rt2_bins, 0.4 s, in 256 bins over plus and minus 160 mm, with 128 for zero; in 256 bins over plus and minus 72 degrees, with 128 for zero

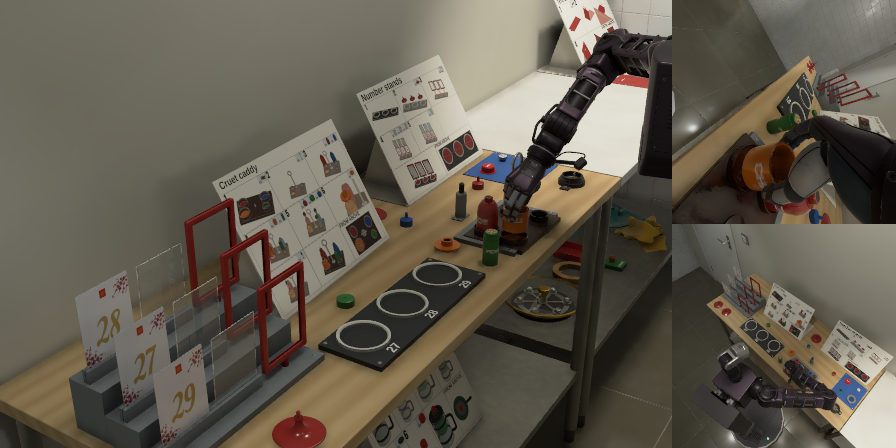R 375 -118 83, 30 -7 -95, 21 98 0, 50, tips 11 7 105, 20 69 105, 6 70 105, -8 36 47, -18 35 43. Base. Camera -6 1710 926, 37 -82 -43, -92 -40 -2

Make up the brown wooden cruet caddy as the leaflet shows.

0 128 129 125 128 128 128 144 128 128 128 128 128 128 128 128 128 128 128 128 128 128 128 128 128 128
